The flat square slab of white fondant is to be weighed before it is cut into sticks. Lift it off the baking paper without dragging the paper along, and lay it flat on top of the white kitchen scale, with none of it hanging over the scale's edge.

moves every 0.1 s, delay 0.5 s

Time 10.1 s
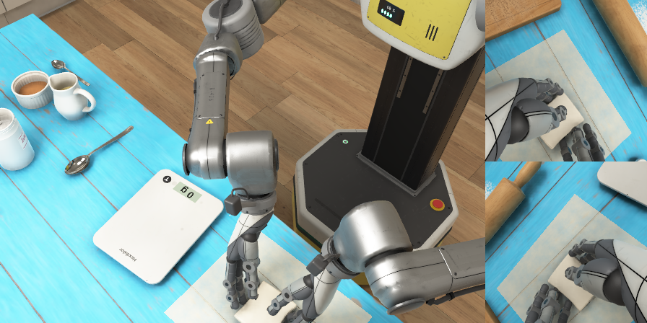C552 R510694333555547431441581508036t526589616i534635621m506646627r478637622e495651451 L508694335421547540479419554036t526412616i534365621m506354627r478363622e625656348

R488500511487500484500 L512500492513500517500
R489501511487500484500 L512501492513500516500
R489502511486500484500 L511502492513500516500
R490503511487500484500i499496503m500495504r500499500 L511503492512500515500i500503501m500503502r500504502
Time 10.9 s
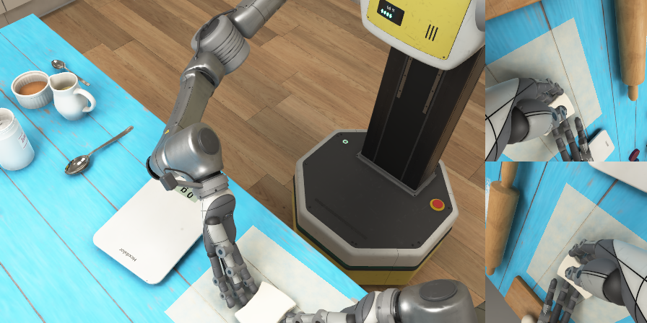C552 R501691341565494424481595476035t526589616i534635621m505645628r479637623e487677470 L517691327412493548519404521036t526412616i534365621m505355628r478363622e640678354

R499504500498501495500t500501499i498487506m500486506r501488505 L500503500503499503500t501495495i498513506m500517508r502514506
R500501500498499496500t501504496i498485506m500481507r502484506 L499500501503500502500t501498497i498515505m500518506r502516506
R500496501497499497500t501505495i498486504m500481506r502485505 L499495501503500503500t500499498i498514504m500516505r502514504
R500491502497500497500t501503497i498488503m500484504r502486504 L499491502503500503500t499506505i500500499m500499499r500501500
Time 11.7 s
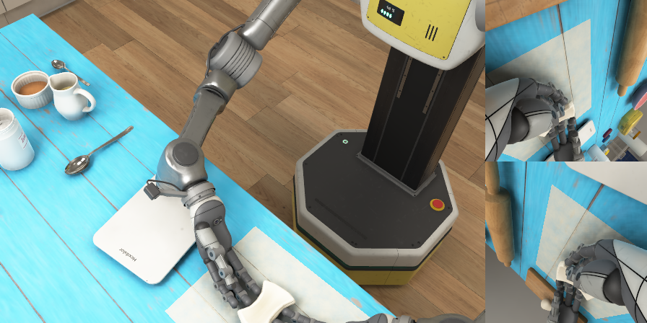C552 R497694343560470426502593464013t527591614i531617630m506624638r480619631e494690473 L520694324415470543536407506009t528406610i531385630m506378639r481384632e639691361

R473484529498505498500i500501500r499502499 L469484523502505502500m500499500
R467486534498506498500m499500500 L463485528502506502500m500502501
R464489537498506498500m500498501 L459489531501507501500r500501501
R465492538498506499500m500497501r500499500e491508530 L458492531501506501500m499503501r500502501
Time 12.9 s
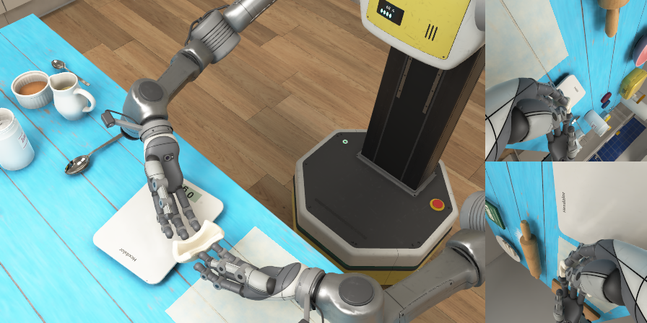C552 R467681372542462417500591458019t526588616i532618629m506628636r480620630e482694500 L486681348427462557542410493019t526412616i532382629m505373637r480381631e611687363

R491509510502502502500 L486509514497500498500
R496509505502502501500 L493508509498500499500r500500499
R500505502504501503500 L498505504496499497500
R502500500508500505500m499500501 L500501502492499494500
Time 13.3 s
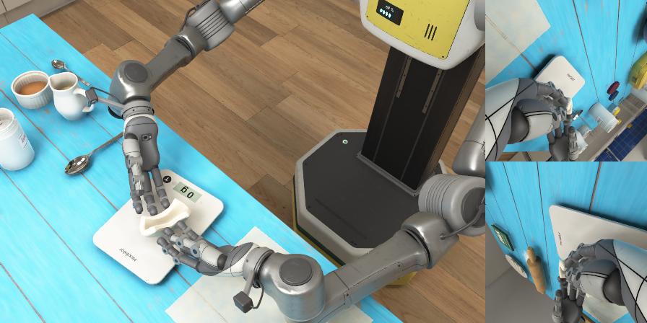C552 R453684385535464413494592460017t526588616i532618629m506625637r480618630e479695513 L469684361432464564540409491018t526412616i532382629m505374637r481382631e593683369

R502496499512500508500 L501496502488498492500m499499500r499499500
R502494499514500509500 L502494502486497490500r499498500
R502492499515500509500r500501499 L501491502486497490500
R502490499514500509500m500501499 L501491501487497490500
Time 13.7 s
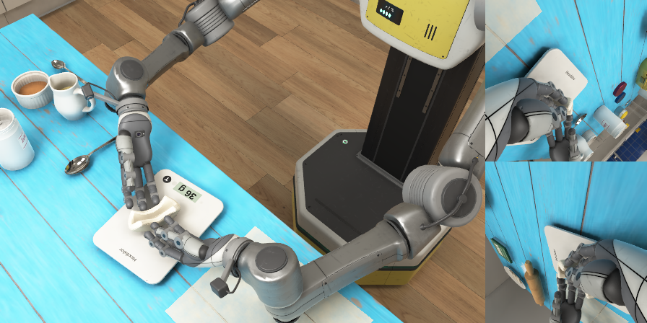C552 R448688389533469411491593464017t526588616i532618629m507625637r480618631e478695517 L463688366432469566537407494018t526412616i532382629m507375637r481383631e586681372

R501492499509500506500 L501493501491498494500
R501496500504500503500
L501499501
R501499500
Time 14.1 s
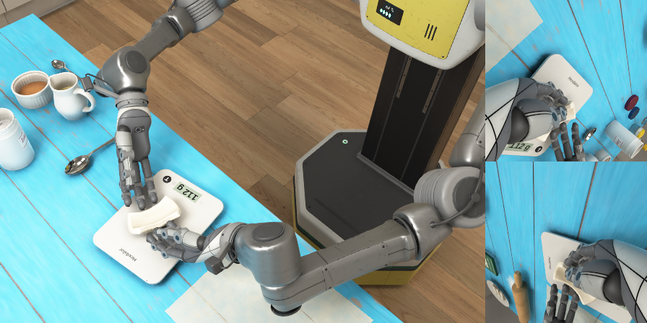C552 R449688389535489407480596481017t526588616i532618629m506625638r480618631e472685519 L463688367427489567525404512018t526412616i532382629m506374637r480382630e588676368

hold
hold
R502499500 L502498500
R503499499 L503499500
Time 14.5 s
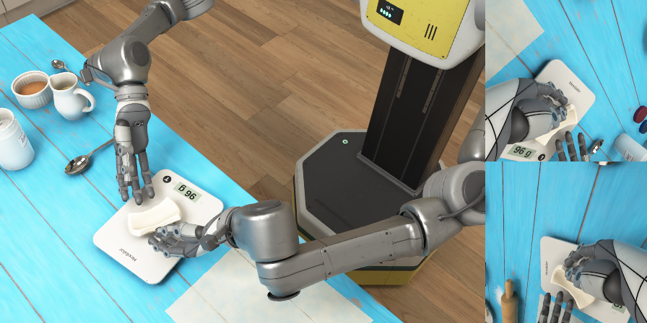C552 R449686388535502406473596491018t526588616i532618629m506626637r480619630e467676518 L462686367425502566518404523018t526412616i532382629m506374637r480381630e589669364

L503499500
hold
hold
R504491498504503503500 L499491503497495497500
R507483494507506507500 L497483506494492494500
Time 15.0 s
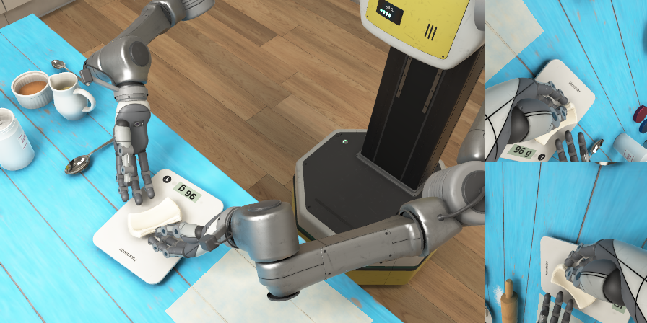C552 R449687388535502406473596492018t526588616i532618629m506626637r480619630e467676518 L463686367425502566518404523018t526412616i532382629m506374637r480381630e589669364

R510479491507505507500 L495479511494494494500
R511483488506502505500 L494484513495498496500
R510491484505500503500 L491491515497500497500
R511498483503500502500 L491498516498500498500
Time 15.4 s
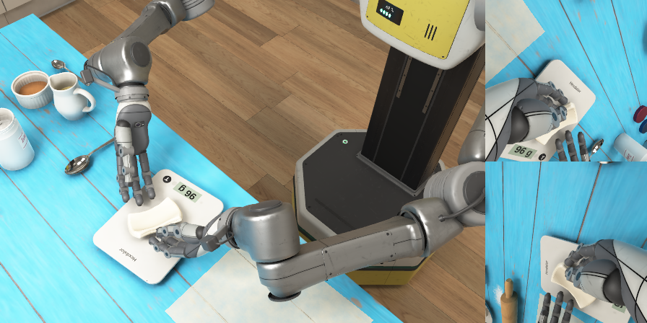C552 R449687388535502406473596492018t526588616i532618629m506626637r480619630e467676518 L463686367424502565517404523018t526412616i532382629m506374637r480381630e590669363

R509504488502500501500 L493504513
R507508494 L497508508
R502508500 L501508502
R499507504 L504507497
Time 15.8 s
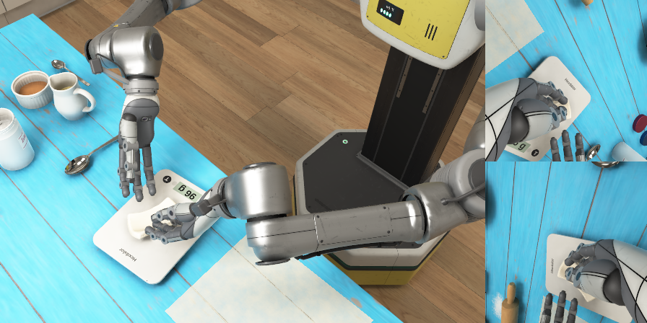C552 R453680383529514405464593503018t526588616i532618629m506626637r480619630e464666514 L460680371420513559508406532018t526412616i532382629m506374637r480381630e588660361

R497506506499500500500 L505506494
R497506507498500499500 L506506494501500501500
R499506505497500498500 L504506497502500502500
R501508502496500498500 L502507500503500503500
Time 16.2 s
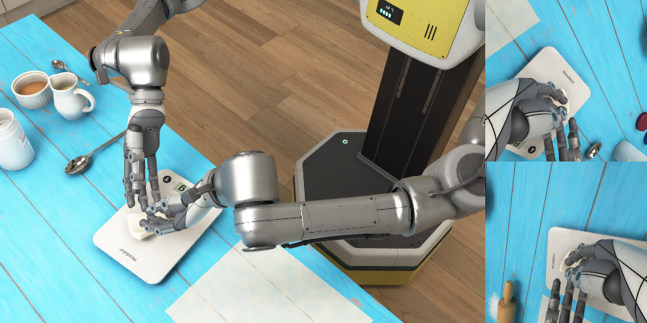C552 R456683379529517406463593505018t526588616i532618629m506626637r480619630e464664509 L457682376420515559507406533018t526412616i532382629m506374637r480381630e585659363

R501508500496500498500 L501507501503500503500
R500506501496500498500 L502507500503500503500
R500504503496500497500 L503505498503500502500r501501500
R499502504496500497500 L504502497503500502500
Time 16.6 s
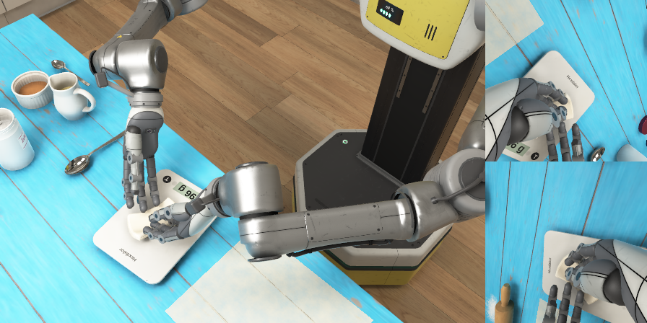C552 R454686381529515405464593504018t526588616i532618629m506626637r480619630e465667511 L458685373420514559508406532018t526412616i532382629m506374637r480381630e586661363

R499502505r500500501 L504500497502500502500m500499500
R499500505 L504500496r500499500
R498499505r499501500 L505499495
R498499505 L505498494m500498499
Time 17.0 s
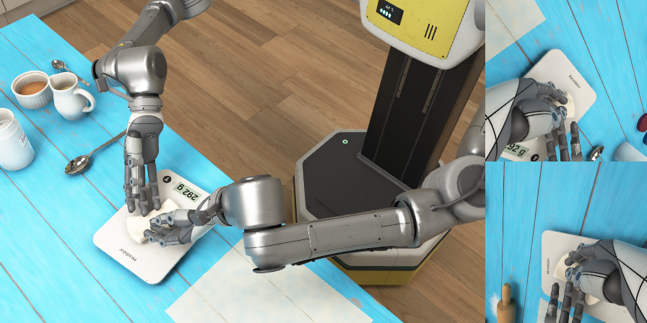C552 R454688381529508405467594498018t526588616i532618629m506626637r480618630e466671513 L458688373420508559511405528018t526412616i532382629m506375637r480382631e588666364

R498497506 L505496494
R498495506m500502500 L505495495
R499495504m500501500
L502497500m500501500
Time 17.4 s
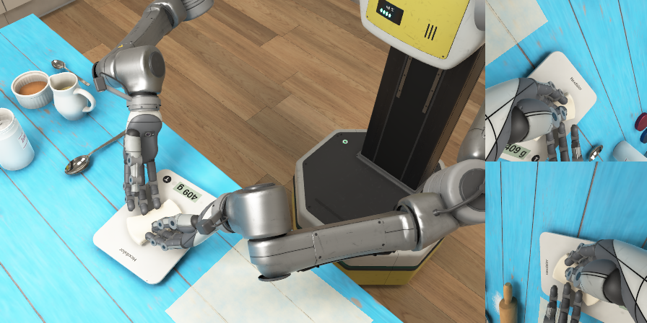C552 R453689383530505405469595496017t526588616i532618629m506625637r481618632e467674515 L460689372420505560513404526018t526412616i532382629m506375637r481382631e589668364

Rm500499500
R501499500
R501497501i500501500m500501499r500501499 L502497500i500499500m500498500r499499500
R501490504503500502500 L504490499497500497500m500498500
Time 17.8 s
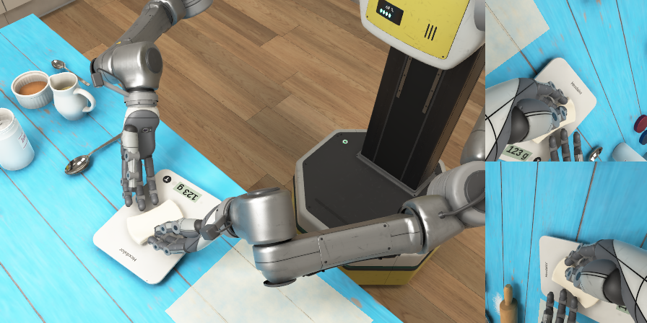C552 R451688386529505405469595496018t526588616i532618629m506627637r480619631e466674517 L461688369420505560513404526019t526412616i532382629m506373636r481382631e590668363

R502481508507499504500i500504498m500505498r500504498 L507481499493500495500i500497499m500496499r499496499
R505472514508498505500m500504499e492478501 L514472500492501495500i500497499m500497499e503477491
R508466518506498504500r500504499e492477506 L520467502494502496500i501495498m500495498r500495498
R513463523505498503500i501504498m500504498r500505499e492475511 L525463505495502496500i501495498m500495498r500495498
